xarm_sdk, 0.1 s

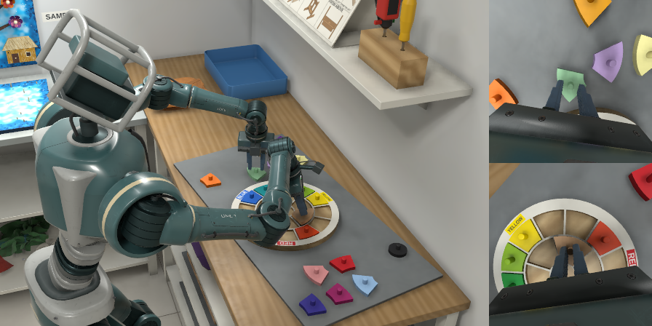R 591 -84 58, 26 -22 -94, -57 -82 3, 11. L 614 189 46, 9 11 -99, 78 -63 1, 28. Base. Camera -363 -1215 1179, 46 70 -55, 84 -55 1
right.set_servo_cartesian([591.0, -84.5, 57.5, 177.9, -19.6, -34.4])
right.set_gripper_position(88)
left.set_servo_cartesian([613.8, 189.3, 45.5, 179.7, -8.0, 51.1])
left.set_gripper_position(216)
base.move(0.0, 0.0, 0.0)

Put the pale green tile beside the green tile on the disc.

right.set_servo_cartesian([590.4, -83.2, 53.3, 178.0, -19.6, -34.4])
right.set_gripper_position(2)
left.set_servo_cartesian([613.9, 189.3, 37.0, 179.7, -8.1, 51.1])
base.move(0.0, 0.1, 0.0)
